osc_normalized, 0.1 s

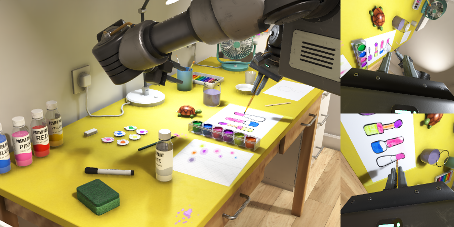R 540 -212 99, 32 14 -94, 86 39 35, 6. L 625 54 178, 5 -88 -47, 27 -44 86, 33. Camera -398 806 591, 75 -53 -40, -57 -82 1

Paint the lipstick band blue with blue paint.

[0.092, 0.006, 0.033, 0.000, 0.000, 0.000, 0.99, 0.000, 0.000, 0.000, 0.000, 0.000, 0.000, 0.40]
